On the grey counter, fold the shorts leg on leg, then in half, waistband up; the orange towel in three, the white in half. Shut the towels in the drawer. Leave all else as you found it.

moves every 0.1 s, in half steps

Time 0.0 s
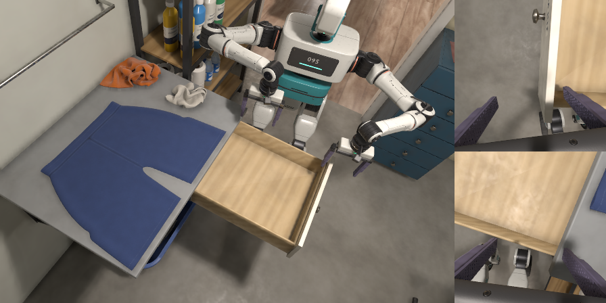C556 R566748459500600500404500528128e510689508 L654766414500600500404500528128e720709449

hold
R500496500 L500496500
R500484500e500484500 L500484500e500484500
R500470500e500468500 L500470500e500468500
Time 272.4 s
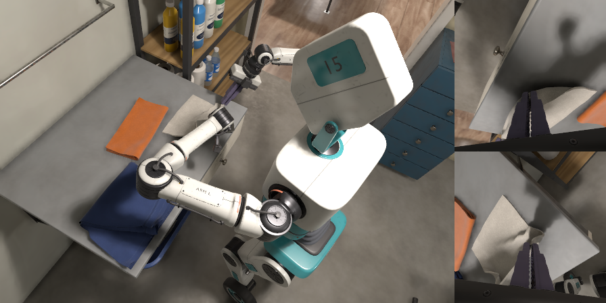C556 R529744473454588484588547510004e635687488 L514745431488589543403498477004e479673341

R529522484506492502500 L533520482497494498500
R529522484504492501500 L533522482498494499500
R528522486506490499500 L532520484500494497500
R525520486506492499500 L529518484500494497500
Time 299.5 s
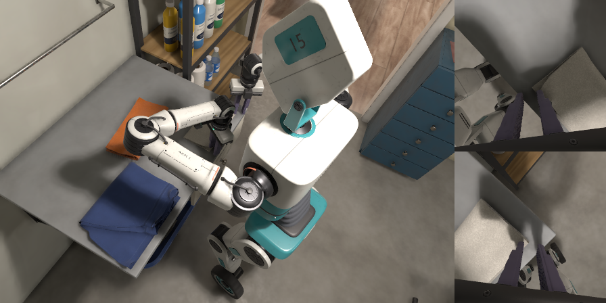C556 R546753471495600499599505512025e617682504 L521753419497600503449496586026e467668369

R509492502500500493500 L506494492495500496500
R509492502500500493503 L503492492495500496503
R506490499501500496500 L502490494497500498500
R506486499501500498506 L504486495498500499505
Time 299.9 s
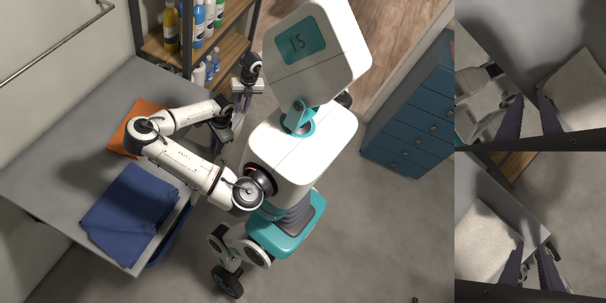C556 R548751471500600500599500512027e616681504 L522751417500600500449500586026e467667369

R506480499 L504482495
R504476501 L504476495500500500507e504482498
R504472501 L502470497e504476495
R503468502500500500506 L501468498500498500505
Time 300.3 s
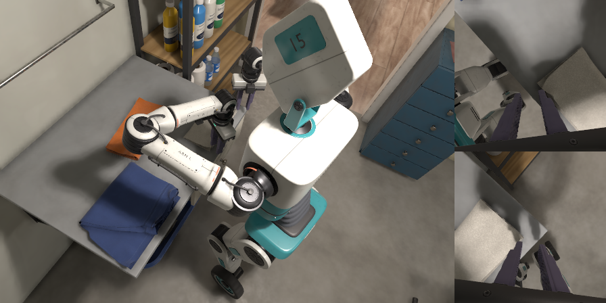C556 R549745471499600500599501512037e617678504 L522745416500600500449500586038e467664368

R500464503499508502500 L498464499502494501500
R495458506499516504505 L492458501503488502504
R490452510499518504500 L484452505503484502500
R485448514499520504504 L478446506504482501504
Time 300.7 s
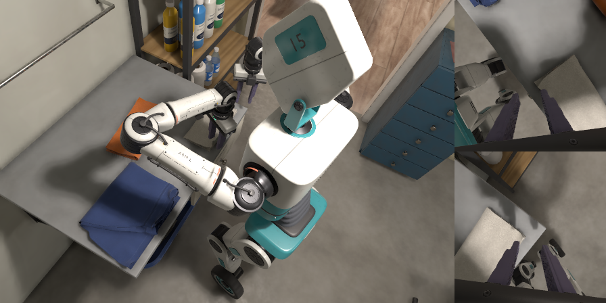C556 R548736473496600499600504501046e619675503 L520735417498600503440497580046e467659364

R484446515499518504500 L475446507505484504500
R484446515499516504500 L474448508505486504500
R486458512499514504500 L480458507502488501500
R488470509500510503500 L484468505502492501500
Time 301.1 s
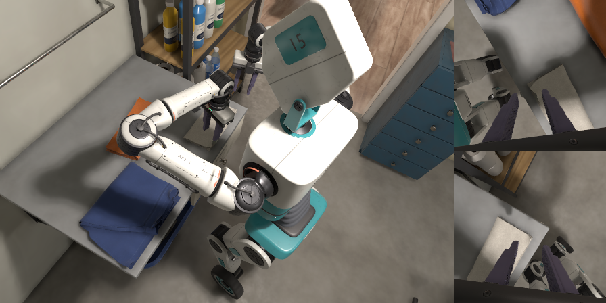C556 R544725476493600499599507489046e618671503 L515725418496600505433494574046e467654359

R494484505500504500500 L490484503
hold
hold
hold
hold
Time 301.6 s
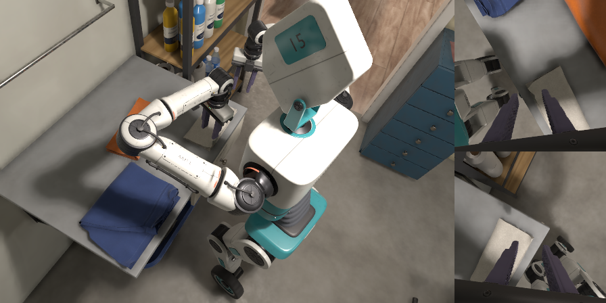C556 R544724476493600499599507488046e617671503 L514724419495600506432493573046e467653359

B499500501
B496500511
B491500528
B486499543
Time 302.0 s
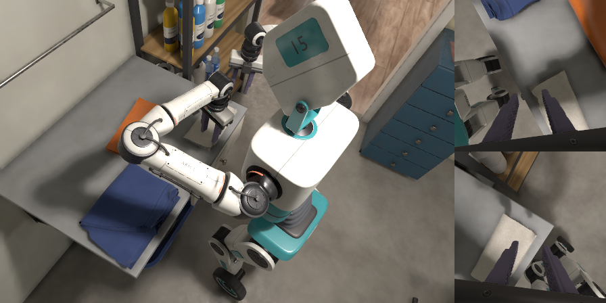C556 R540724472493600499600507493046e614671503 L514724413495600505428493569046e469653353

B484499548
L501498498 B486500543
R499500502 L500500500 B492500528
B496500510
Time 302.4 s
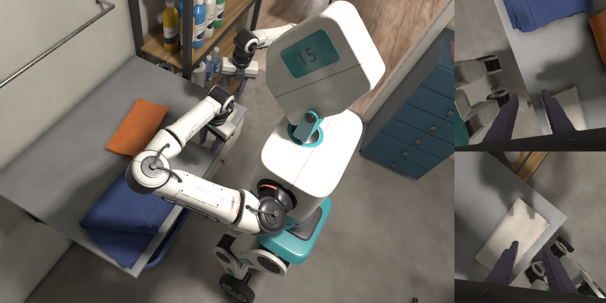C556 R533724463493600499600507505046e602671502 L514724401495600505421493561046e477653335

R500502503 L499502504 B491500500
B479500498
B465500500
B455500501
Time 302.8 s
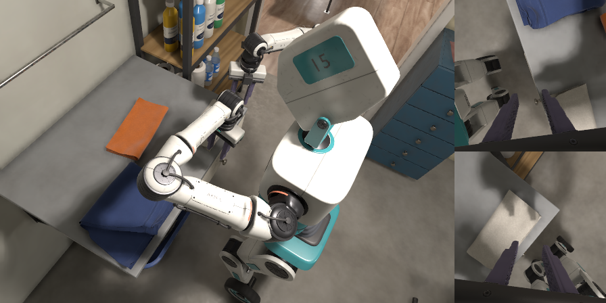C556 R543724457493600498600507504046e609671497 L523724396495600505421493561046e485653330

B447500501
B441500501
B438500501
L501498498 B439500501
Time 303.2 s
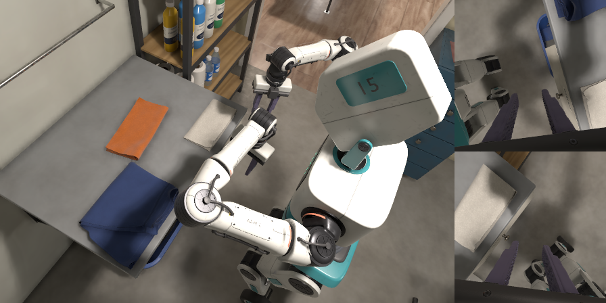C556 R565724443493600498600507505046e630671483 L546724381495600505421493561046e506653316

B442500501
B448500501
R499500502 B456500501
B466500501
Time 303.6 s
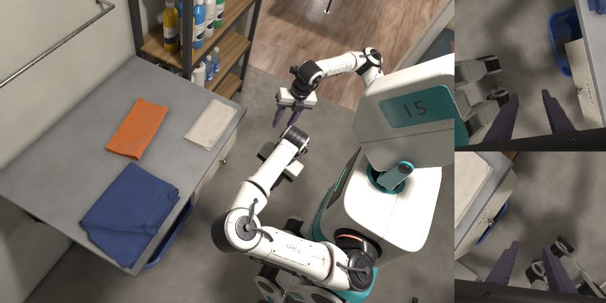C556 R584724431493600498600507505046e650671471 L564723369494600505421493561046e527653303

B477500501
B490500500
hold
hold
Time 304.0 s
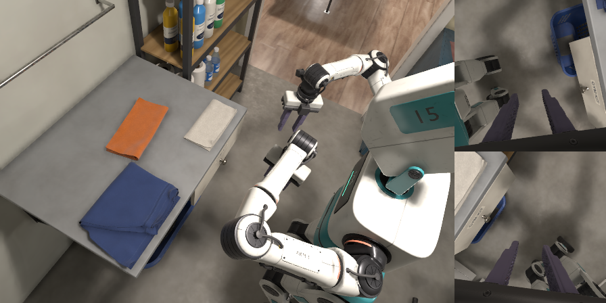C556 R587724429493600498600507505046e655671468 L567724367494600505421493561046e532653300

hold
hold
hold
hold
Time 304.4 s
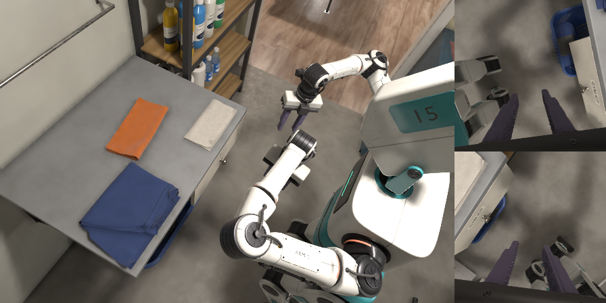C556 R587724429493600498600507505046e655671468 L567724367495600505421493561046e532653300

R496512502499496504500 L493498500500502500500
R492524501500492507503 L486498499500506500503
R486538502500488513500 L476496499500508500500
R480548503500484517504 L467494501502510501500
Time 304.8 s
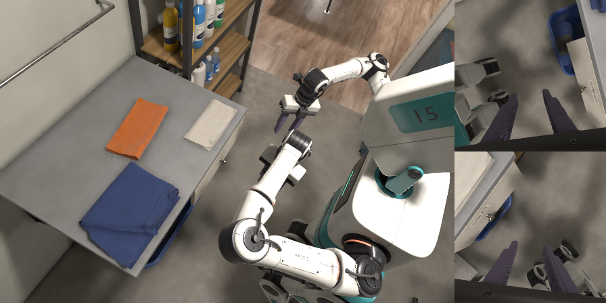C556 R584730429486599497598514512050e657674468 L563723367495600505424493564049e531654298

R478554503500480520500 L464494501502512501500
R473558503499480522500 L462496501500514503500
R470558503498480523500 L463496503500514503500
R470556503499478524500 L466496502502514501500
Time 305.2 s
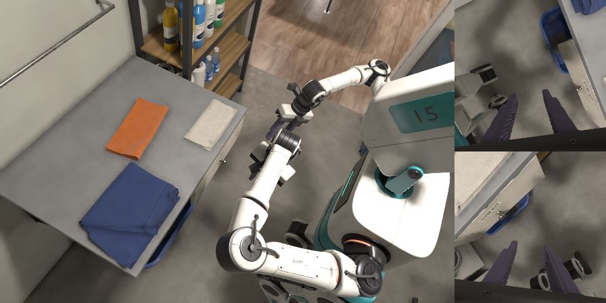C556 R578743430470595493591530527050e664681469 L555722367494600507431491572049e530656294

R472554501499478524500 L466496502502514501500
R470552500499478524504 L465498504502512501503
R468548503499478524500 L466498505502512501500
R468544503499480522500 L471498506499514502500
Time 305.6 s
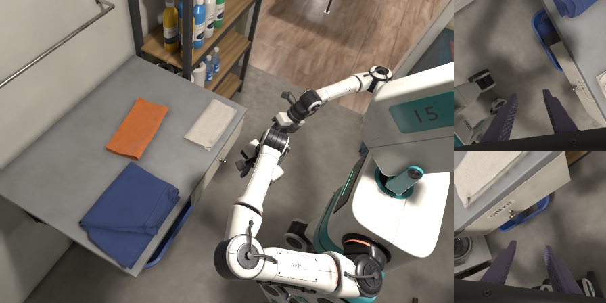C556 R571754430456589486578546542054e670688469 L548721368495600508439490579052e529658291

R469544502499480522500 L472500507499512502500
R467542501500482520500e506516499 L473502510502510501500
R466540502500484517500e491514498 L474500508502508501500
R464538501500486517500 L474500508500506503500
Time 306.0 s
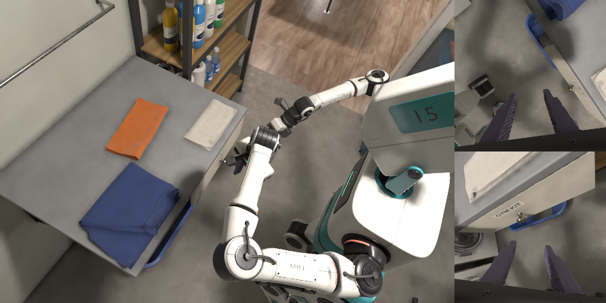C556 R564764430446581478565556551054e670692469 L542721370494599509445489583052e529660291

R466538499500486517500 L476502509500504503500
R464536498499486514500 L477504511502504501500
R461534499499486514500 L479504512502506501500
R460532497499486514500 L479504512502506501500
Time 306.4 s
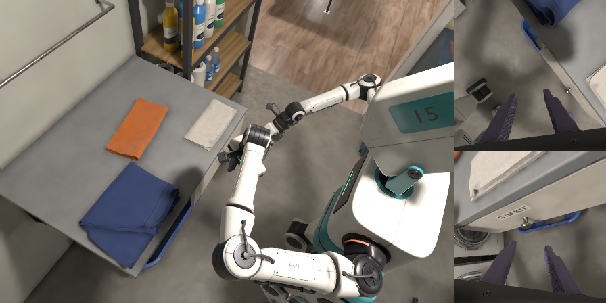C556 R555772430440574471551564557054e666697468 L537722372494599510449488585052e528661291

R460530497501486516500 L482504511502506501500
R458528499500486517500 L482504511502506504500
R460526500499488514500 L484506511
R466522499500490513500 L487506510502504501500
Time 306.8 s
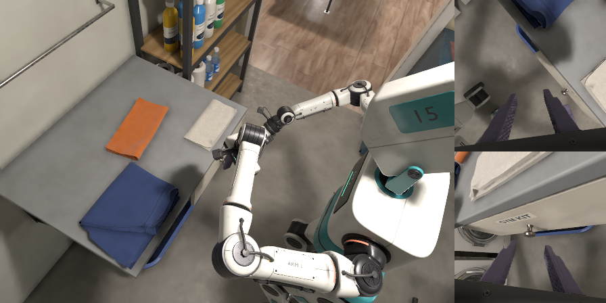C556 R546778429435567464538569561054e660704466 L533723375492599511452487587052e528662293

R474514498500492510500 L488504509
R481510499500494507500 L492502507500502500500
R490504500
R497502500502498501500
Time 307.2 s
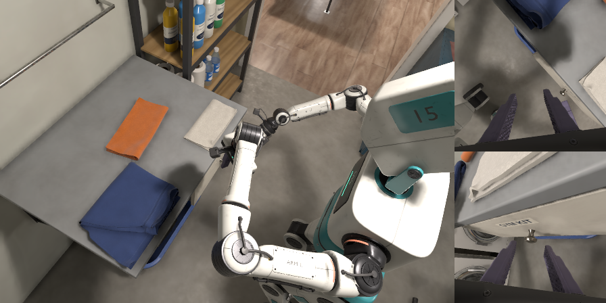C556 R543780429434564462532571563054e657709464 L532724376493599511453487587052e528663294

hold
R500500500
hold
R496502499 L500500500
R492506497
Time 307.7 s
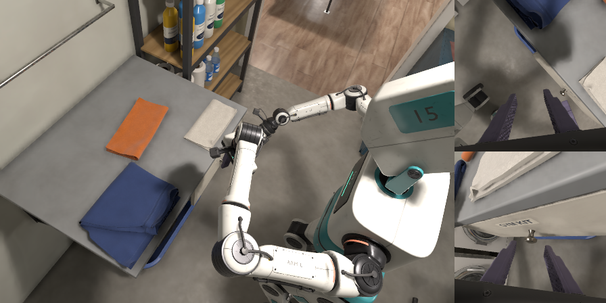C556 R542780429434564462532571563054e657709464 L532724376493599511453486587052e528662294

R492508497500500500497
R492508497
R491506496
R491506496
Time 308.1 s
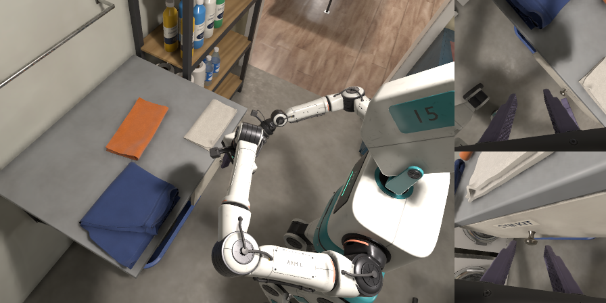C556 R541782428434564462532571563054e655710463 L532724376493599511453486587052e528662294

R492508497500500500495
R492508497
R492506497
R492506497
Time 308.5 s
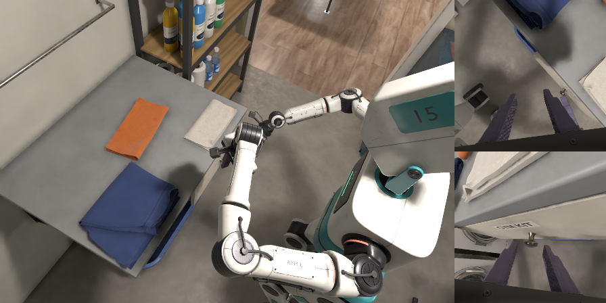C556 R539783427434564462532571563049e653712462 L532724376493599511453486587052e528662294

R492506497
R492508497
R492508497
R492506497
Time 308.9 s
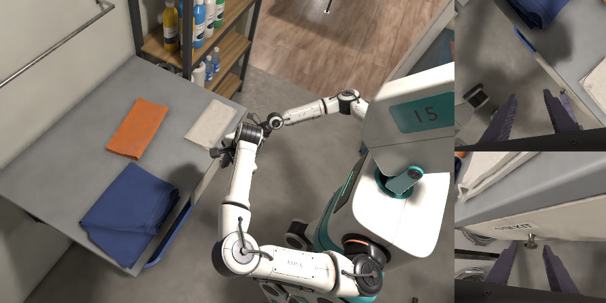C556 R537785427434564462532571563049e651713461 L532724376493599511453486587052e528663294

R492506497500502500500
R492508497
R491506496500500500497
R491506496
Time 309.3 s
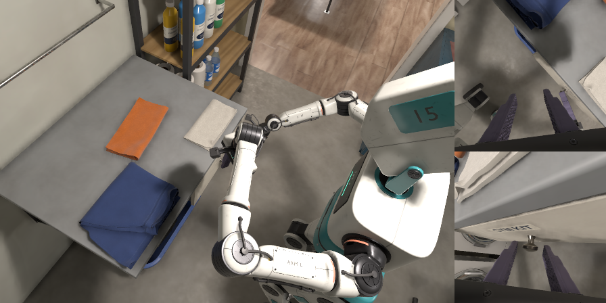C556 R535786426433564462532571563049e649714460 L532724376493599511453486587052e528662294

R492508497
R492508497
R492506497
R494504498
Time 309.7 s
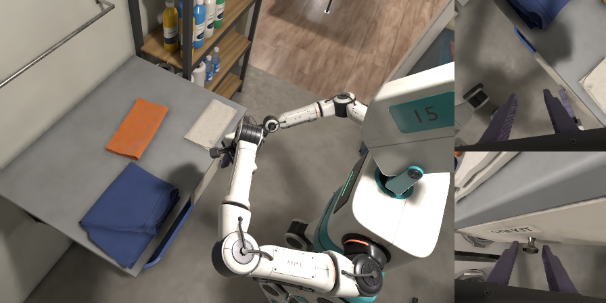C556 R534788425434564462532571563046e647715459 L532724376493599511453486587052e528662294

R496504499
R498502499
hold
hold
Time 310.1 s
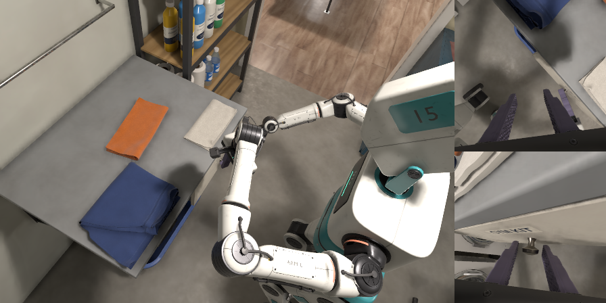C556 R533788425434564462532571563046e647716459 L532724376493599511453486587052e528662294

hold
R500500500500500500460
R500500500500500500460
R500500500500500500460
hold
R500500500500500500466
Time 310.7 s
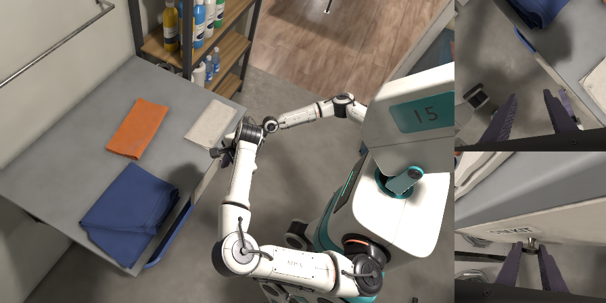C556 R533788425433564462532571563031e647715459 L532724376493599511453486587052e528663294

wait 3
R501500498
R504500498
R509500494
R517500490
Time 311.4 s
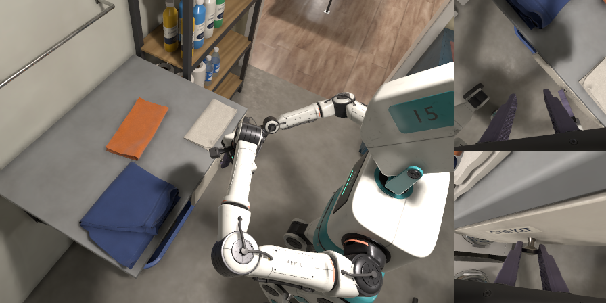C556 R534788424433564462532571563031e647715459 L532724376493599511453487587052e528663294

R522500487
R525500486
R529500484
R534500481
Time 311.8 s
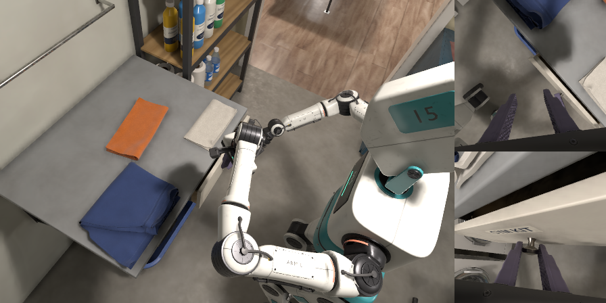C556 R540788421433564462532571563031e651714461 L532724376493599511453487587052e528663294

R538500479
R540500480
R540500480
R541500478
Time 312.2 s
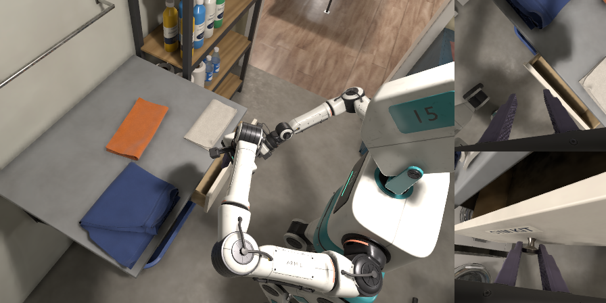C556 R548788417433564462532571563031e656711463 L532724376493599511453487587052e528663294

R541500478
R541500478
R541500478
R541500478
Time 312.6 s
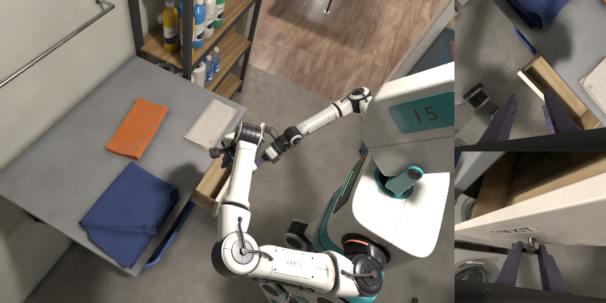C556 R557788413433564462532571563031e663711463 L532724376493599511453487587052e528663294

R541500478
R541500478
R541500478
R540500480
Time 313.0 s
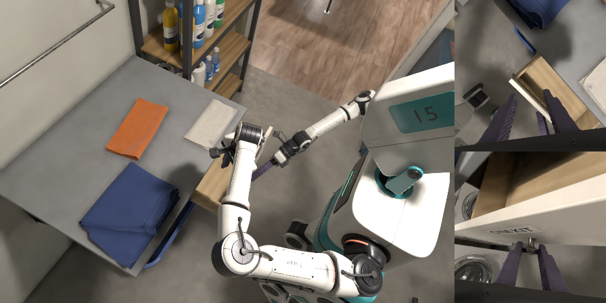C556 R565788408433564463532570563031e671713463 L532724376493599511453487587052e528663294

R540500480
R540500480
R541500478
R541500478
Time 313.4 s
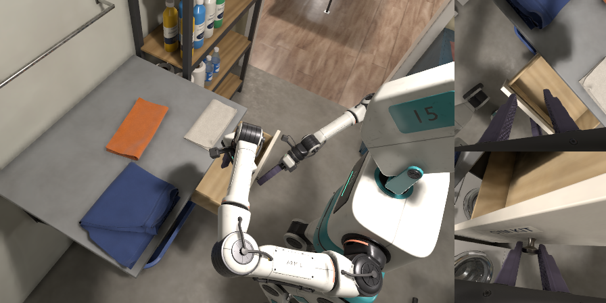C556 R574788404433564463533570563031e679714461 L532724376493599511453487587052e528663294

R540500480
R538500479
R540500480
R541500478
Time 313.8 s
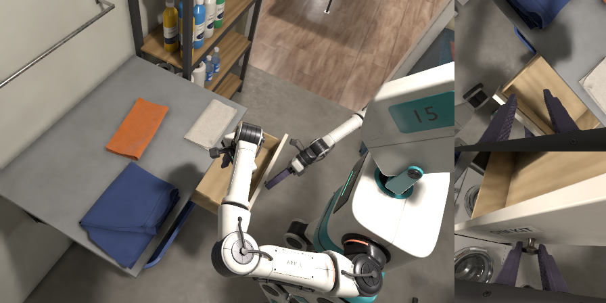C556 R582788399433564463532570563031e686714459 L532724376493599511453487587052e528663294

R541500478
R541500478
R540500480
R538500479
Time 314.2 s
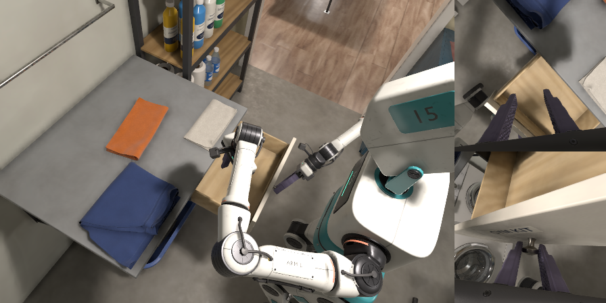C556 R591788395433564463532570563031e693714457 L532724376493599511453487587052e528663294

R540500480
R541500478
R540500480
R541500478
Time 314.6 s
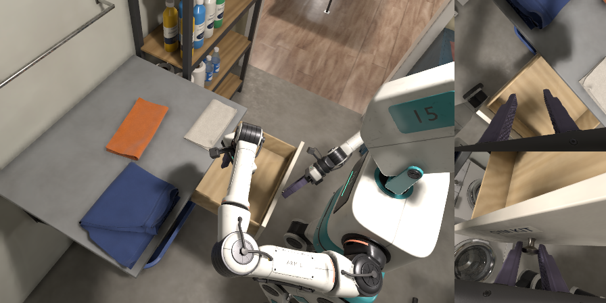C556 R600788391433564463532570563031e700713454 L532724376493599511453487587052e528663294

R538500479
R537500480
R533500482
R530500483
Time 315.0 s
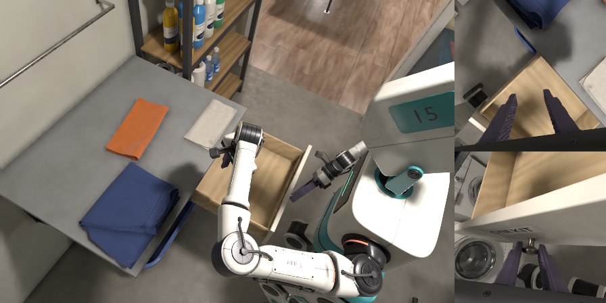C556 R607788387433564462532571563031e710713448 L532724376493599511453487587052e528663294

R526500485
R522500487
R517500490
R512500494
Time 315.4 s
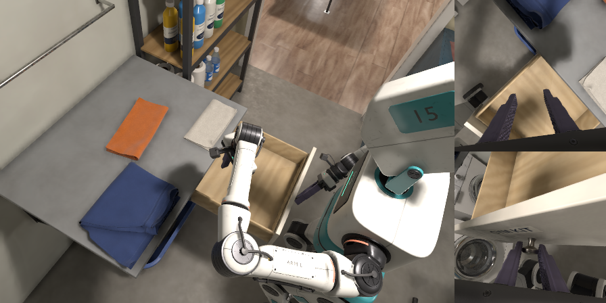C556 R612788384433564462532571563031e715712444 L532724376493599511453487587052e528663294

R508500496
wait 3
R501500498498500499524
hold
hold
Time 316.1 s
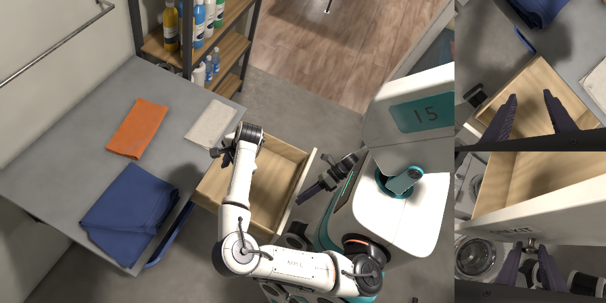C556 R612788384433564462532571563031e716712443 L532724376493599511453487587052e528663294

hold
R500500500500500500500
hold
hold
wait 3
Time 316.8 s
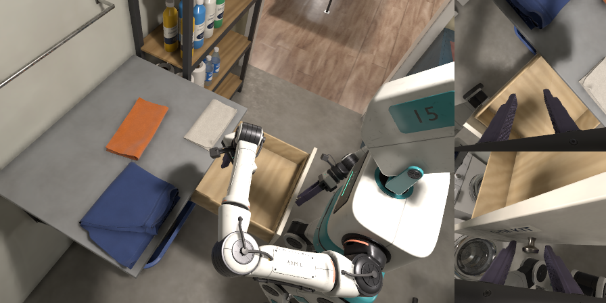C556 R612788384434564462532571563055e716712443 L532724376493599511453486587052e528663294

Re510504487
Re519508477
Re520510473
Re519512471
